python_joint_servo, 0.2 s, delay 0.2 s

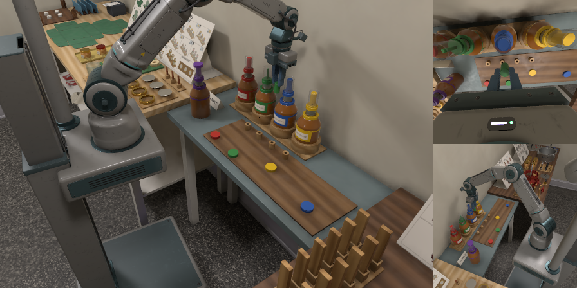R joints 17 40 23 85 -17 59 3, 640 -14 249, 1 0 -100, 13 -99 0, 20. Torso joints 552. Base. Camera -25 -903 816, 34 72 -61, 90 -44 -2
arm.servo_j([0.288, 0.697, 0.407, 1.478, -0.304, 1.023, 0.057])
arm.gripper.move(0.020)
torso.move(0.552)
base.move(0.000, 0.000, 0.000)

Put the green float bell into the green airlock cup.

arm.servo_j([0.126, 0.720, 0.412, 1.270, -0.289, 1.202, 0.162])
arm.gripper.move(0.000)
